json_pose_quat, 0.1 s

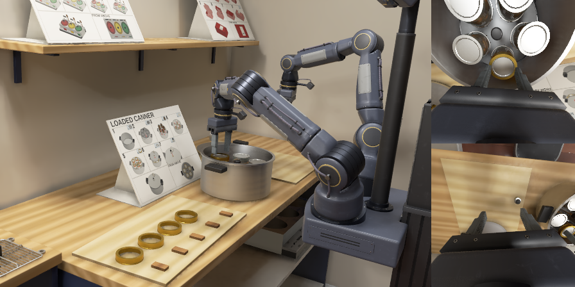R 431 -339 232, 0 0 -100, -17 99 0, 76. L 556 -28 140, 0 0 -100, 29 96 0, 53. Base. Camera -241 1505 613, 46 -85 -25, -87 -49 7
{"right": {"position": [0.431, -0.339, 0.232], "rotation": [0.001, 0.086, -0.996, -0.002], "gripper": 0.076}, "left": {"position": [0.556, -0.028, 0.140], "rotation": [0.001, -0.145, -0.989, 0.000], "gripper": 0.053}, "base": [0.000, 0.000, 0.000]}

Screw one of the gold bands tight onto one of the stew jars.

{"left": {"position": [0.556, -0.028, 0.139], "rotation": [0.002, 0.025, -1.000, 0.000]}}
